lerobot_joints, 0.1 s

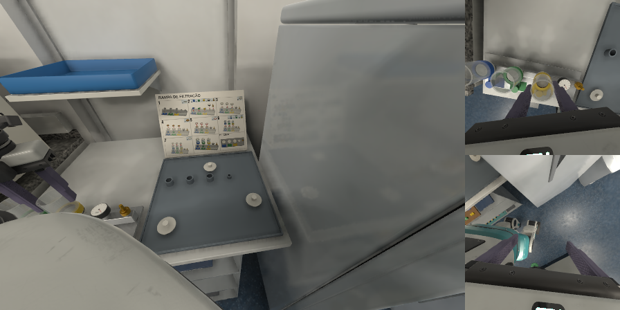R joints -9 113 71 140 153 -103 75, 161 -244 1179, 0 0 -100, 0 -100 0, 128. L joints 78 142 -78 120 101 -90 39, 98 571 1012, 0 0 -100, 87 -50 0, 55. Torso joints 393. Base. Head 31 40. Camera 142 44 1372, 65 40 -64, 52 -85 0
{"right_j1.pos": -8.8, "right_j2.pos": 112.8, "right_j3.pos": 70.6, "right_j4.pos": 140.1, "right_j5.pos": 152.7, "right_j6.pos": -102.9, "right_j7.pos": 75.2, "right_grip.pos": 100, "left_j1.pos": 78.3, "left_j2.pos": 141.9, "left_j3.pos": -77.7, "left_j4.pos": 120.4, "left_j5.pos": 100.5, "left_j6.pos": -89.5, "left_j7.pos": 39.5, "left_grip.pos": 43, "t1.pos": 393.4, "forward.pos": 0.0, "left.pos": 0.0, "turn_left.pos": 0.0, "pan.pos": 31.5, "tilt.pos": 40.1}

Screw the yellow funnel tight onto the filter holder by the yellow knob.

{"right_j1.pos": -8.8, "right_j2.pos": 113.0, "right_j3.pos": 70.7, "right_j4.pos": 140.0, "right_j5.pos": 152.8, "right_j6.pos": -102.9, "right_j7.pos": 75.2, "right_grip.pos": 100, "left_j1.pos": 78.9, "left_j2.pos": 141.8, "left_j3.pos": -78.1, "left_j4.pos": 120.5, "left_j5.pos": 100.1, "left_j6.pos": -89.7, "left_j7.pos": 28.6, "left_grip.pos": 35, "t1.pos": 393.1, "forward.pos": 0.1, "left.pos": 0.1, "turn_left.pos": 0.0, "pan.pos": 31.4, "tilt.pos": 40.1}
